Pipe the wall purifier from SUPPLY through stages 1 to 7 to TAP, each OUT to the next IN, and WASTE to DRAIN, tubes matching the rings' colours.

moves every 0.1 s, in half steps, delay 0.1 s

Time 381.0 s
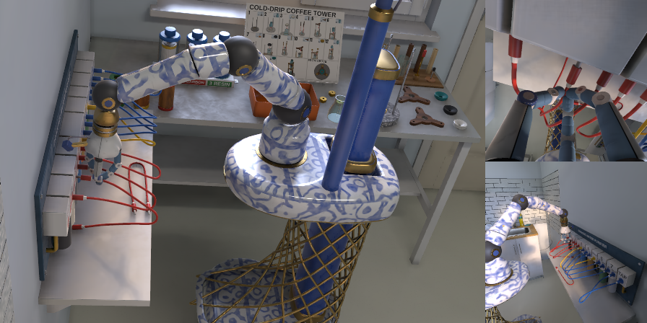C536 R446770577493600499507501600002t500488645i507505643m496506642e523681598

R502492501499496515500
hold
hold
hold
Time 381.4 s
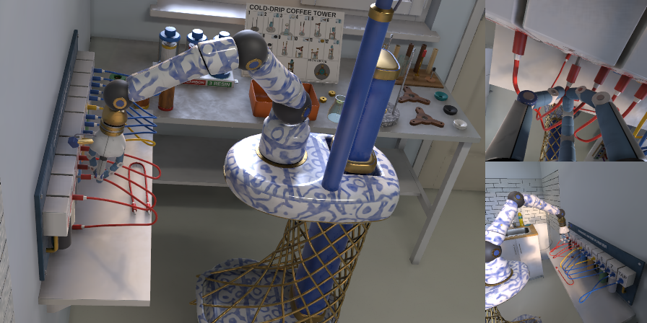C536 R446769578485599498505502600002t500489645i507505644m496506642e528676599

hold
R498500500t500514492i484490489m511490491
R496500501t500513493i486491490m510490492
R492498500i487491491m509491493
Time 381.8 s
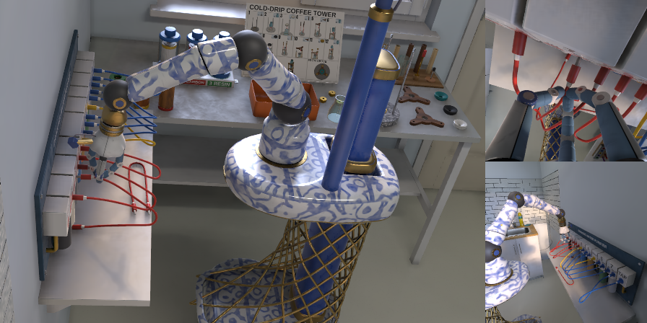C536 R446770578485599498505502600002t500488645i507505644m496506642e528676599

R489498498t500512494i488492492m508491494
R485500499m508492494
R484502500t500511494
R485502499
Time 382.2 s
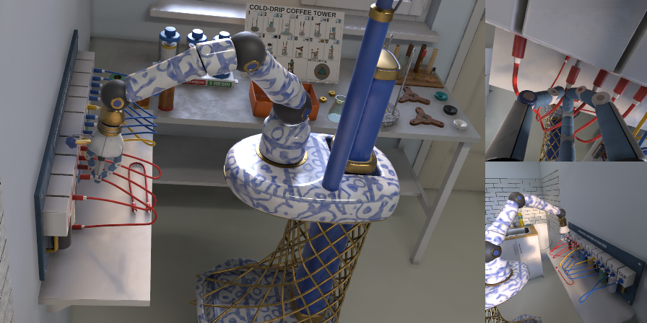C536 R444769577485599499505502600002t500489645i507505644m496506642e527677598

R490500500i489492493m507492495
Rt500511495
hold
hold
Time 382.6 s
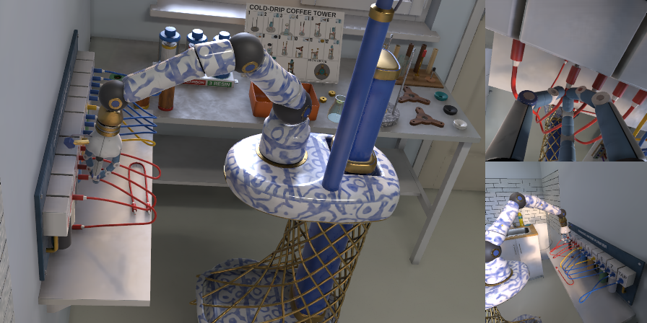C536 R444770577486599499505502600002t500489645i507505644m496506642e526678598

hold
R494498499t500508495i491493494m505493496
R496498501t500500498i501499498m496499500
Rt500491501i510504502m487504504
R496500501501498504500t500489501i513506502m485506504
R500502500505490511500t500489502i512506503m486506504
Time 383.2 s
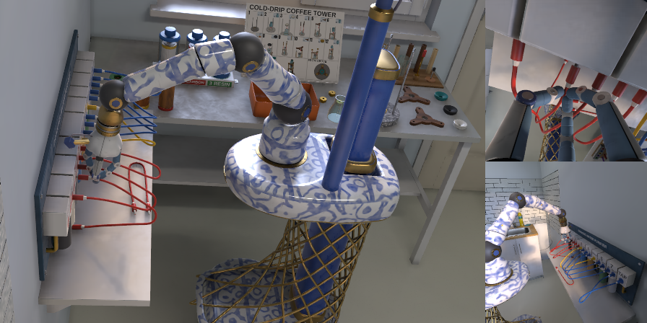C536 R443770577485599498505502600007t500486645i509506644m492507643e526678598

R501500498509480522500t500495500m488505502
R501500498512472532500t500499500m496502501
R501502498513468538500m501500500
R500502500515466540500
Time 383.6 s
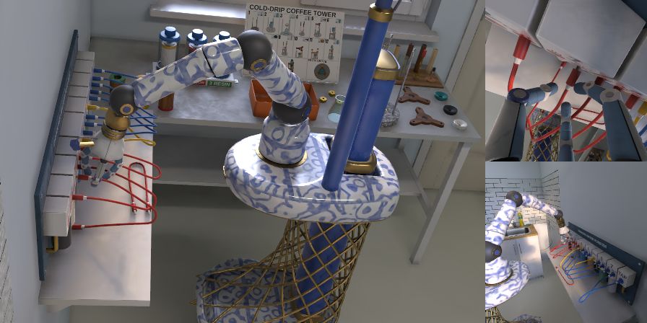C536 R443770577471596501492497600032t500477646i520511646m477513647e532675597

R500502498515464540500
R500504498515464540500
R500504498515466540500i500499500
R500504498514470536500
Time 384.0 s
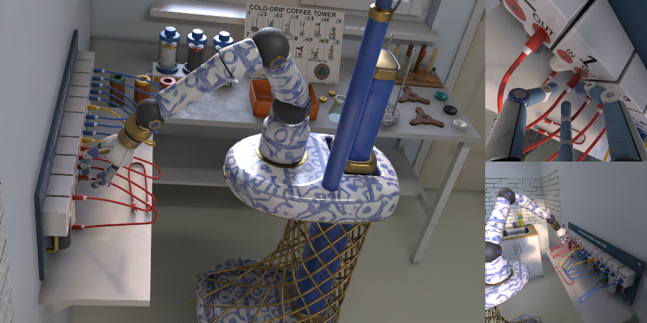C536 R442770577444583499470481593031t500477646i520513647m480512647e541671595

R498502499511474530500
R498502500507480523500i500498500
R499502502505488513500
R498500500503494505500m501501499
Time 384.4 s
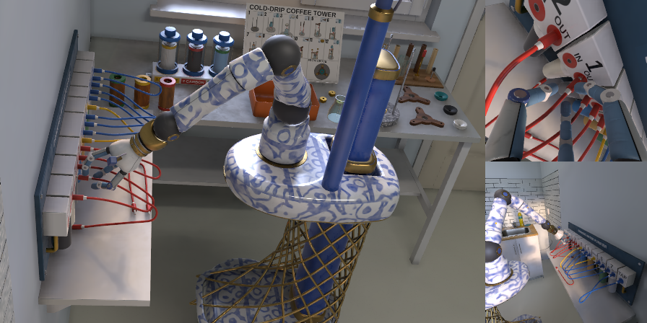C536 R442770577428569493458465584030t500477646i520512647m480511647e547673590

R496500501500498502500
R498500500
hold
R498500500
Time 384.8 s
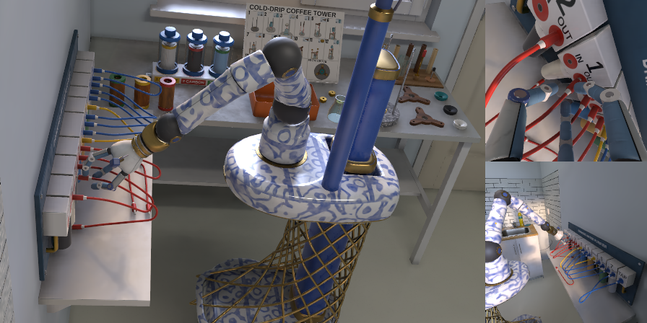C536 R441770577426567492457463583030t500477646i520511647m480511646e548673589

R494502501500500502500m500502501
R492502500
R494502499
hold
